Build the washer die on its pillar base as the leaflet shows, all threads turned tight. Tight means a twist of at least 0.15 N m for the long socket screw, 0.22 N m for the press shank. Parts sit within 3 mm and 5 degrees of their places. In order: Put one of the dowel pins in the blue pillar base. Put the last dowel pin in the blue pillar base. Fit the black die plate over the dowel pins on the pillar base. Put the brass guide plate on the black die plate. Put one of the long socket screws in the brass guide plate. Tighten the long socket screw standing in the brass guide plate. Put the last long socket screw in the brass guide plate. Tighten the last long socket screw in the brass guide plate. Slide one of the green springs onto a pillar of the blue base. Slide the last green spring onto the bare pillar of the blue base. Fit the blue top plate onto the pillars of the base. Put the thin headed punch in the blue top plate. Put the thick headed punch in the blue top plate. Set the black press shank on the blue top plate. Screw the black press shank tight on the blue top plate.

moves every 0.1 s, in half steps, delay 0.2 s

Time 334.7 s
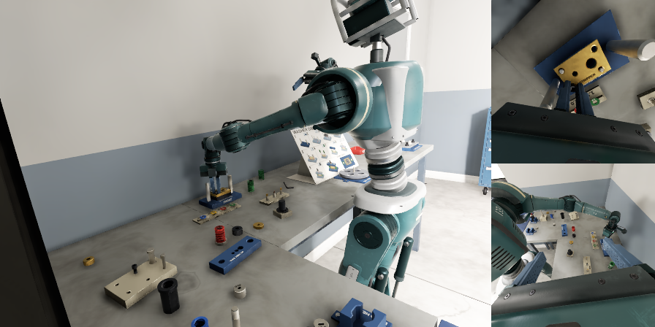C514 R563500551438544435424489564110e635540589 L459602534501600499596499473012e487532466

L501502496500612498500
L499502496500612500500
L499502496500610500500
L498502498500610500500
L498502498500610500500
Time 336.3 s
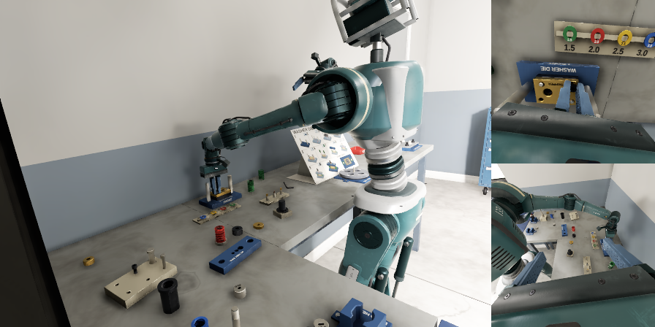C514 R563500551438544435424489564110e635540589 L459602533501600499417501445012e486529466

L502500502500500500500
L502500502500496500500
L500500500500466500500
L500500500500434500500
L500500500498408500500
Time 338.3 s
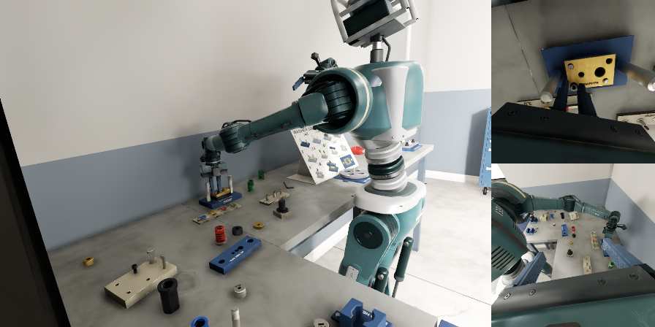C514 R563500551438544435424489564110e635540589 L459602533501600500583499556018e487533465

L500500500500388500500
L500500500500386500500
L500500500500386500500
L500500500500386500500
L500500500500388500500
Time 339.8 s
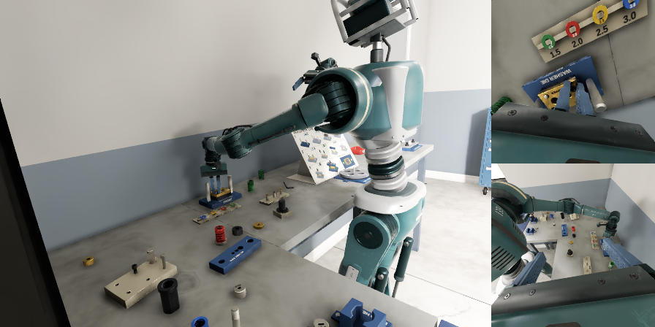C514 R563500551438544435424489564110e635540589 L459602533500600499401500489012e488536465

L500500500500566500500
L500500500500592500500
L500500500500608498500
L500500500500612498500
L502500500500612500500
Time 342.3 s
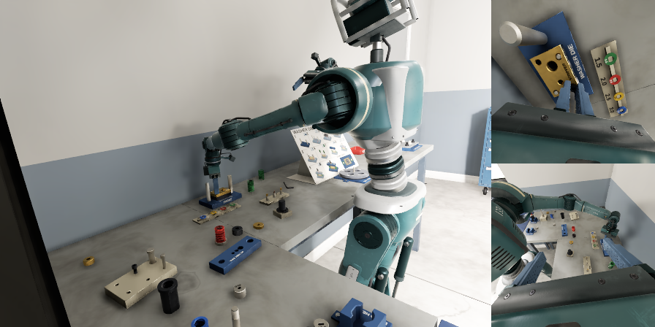C514 R563500551438544435424489564110e635540589 L459602533501600500491500400012e486530465

L496500499500600500500
L498500500500578500500
L498498500500546502500
hold
L498498500500502500500
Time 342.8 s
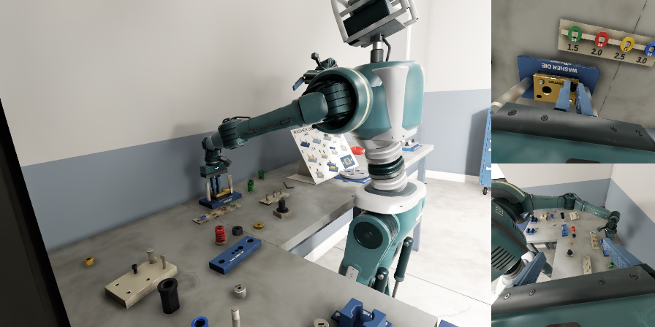C514 R563500551438544435424489564110e635540589 L459602533500600500417500445012e486529465

hold
hold
L498498500500500500510
L498498500500500500506
hold
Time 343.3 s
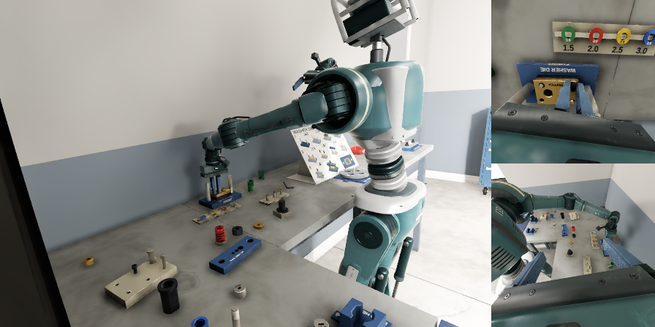C514 R563500551438544435424489564110e635540589 L459602533501600500415500448013e486529465

hold
L500502500500494500500
L500502500500466500500
L502500500500434500500
L502500500500408500500
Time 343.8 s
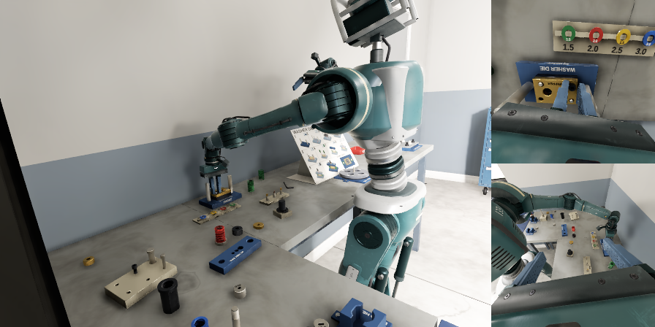C514 R563500551438544435424489564110e635540589 L459602533500600500421500438018e486529465

L500500500500394500500
L500500500500388500500
L500500500500388500500
L500500500500386500500
L500500500500388500500
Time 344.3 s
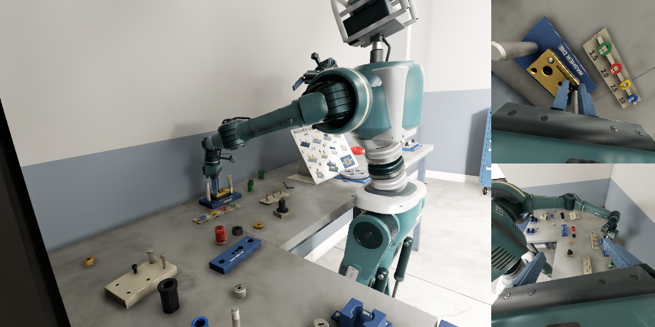C514 R563500551438544435424489564110e635540589 L459602533500600500509500400018e486530465

L500502500498386500500
L500502500500388500500
L500500500500388502500
L500498500500386500500
L500500500500388500500
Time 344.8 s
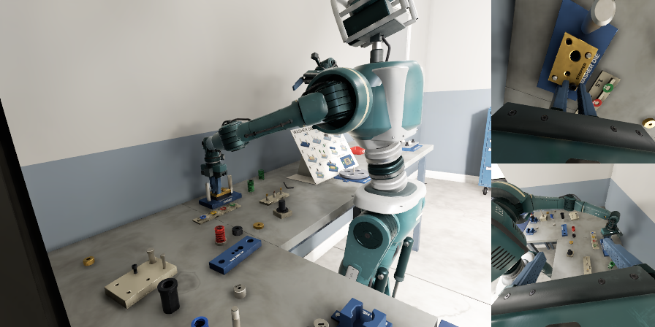C514 R563500551438544435424489564110e635540589 L459602533500600499592500461018e486531465

L500500500500388500500
L500500500500388500500
L500500500500388500500
L500500500500386502500
L500500500500386502500
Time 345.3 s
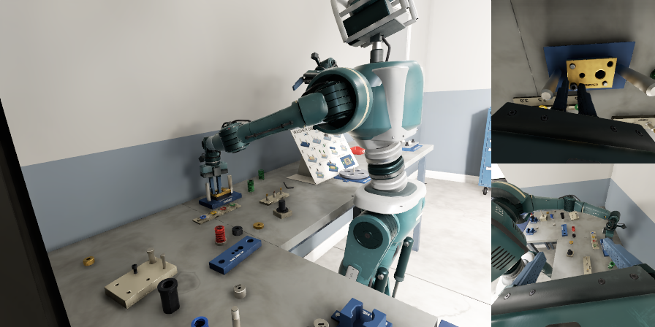C514 R563500551438544435424489564110e635540589 L459602533501600500578500563018e487532465

L500500500500386500500
L500500500500388500500
L500500500500388500500
L500500500500388500500
L500500500500388500500
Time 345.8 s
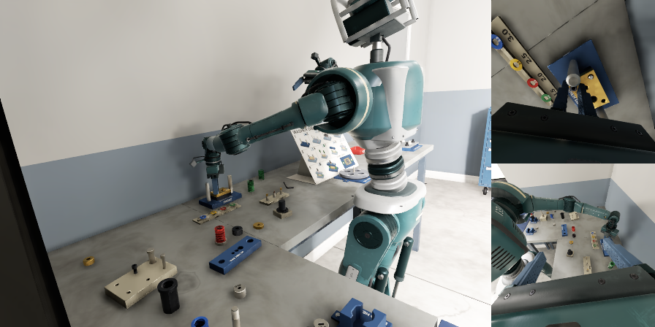C514 R563500551438544435424489564110e635540589 L459602533500600500480500598018e487534465

L500500500500388500500
L502500500500386500500
L500500500500390500500
L500502500500402500500
L500502500500418500482
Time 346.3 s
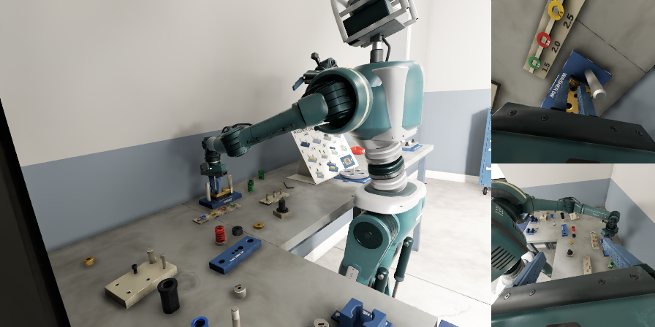C514 R563500551438544435424489564110e635540589 L459602533500600500404500529018e488535465

L500500500500454500500
hold
hold
L500498500500506500500
L500498500500534500500
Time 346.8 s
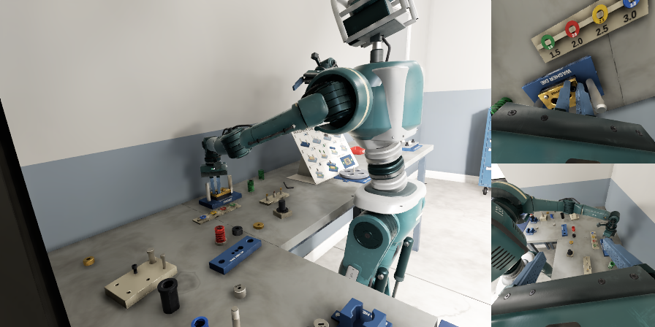C514 R563500551438544435424489564110e635540589 L459602533500600500400500491012e488536465

L500498500500566500500
L500498500500592500500
L500498500500606500500
L500498500500610500500
L502498500500612500500
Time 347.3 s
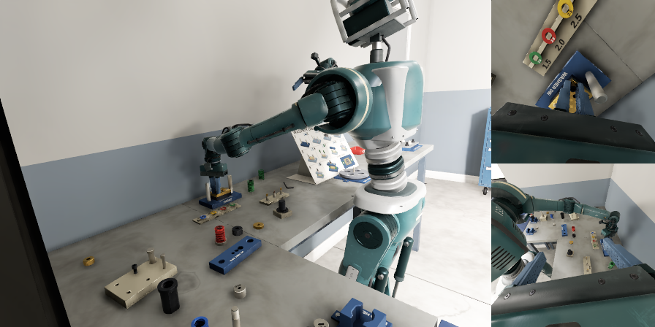C514 R563500551438544435424489564110e635540589 L459602533500600500416500555012e488535465

L502498500500614500500
L502498500500614500500
L502498498500614498500
L502498498498612498500
L502498498498614500500
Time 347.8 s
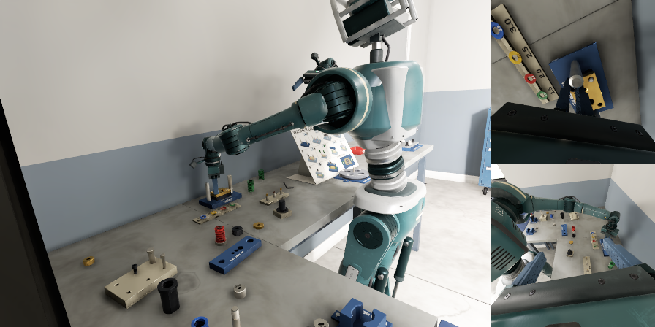C514 R563500551438544435424489564110e635540589 L458602533500600500509500600012e487533465

L503498496500612500500
L503498496500612500500
L503498496498614500500
L501498494498612500500
L501498494498614500500
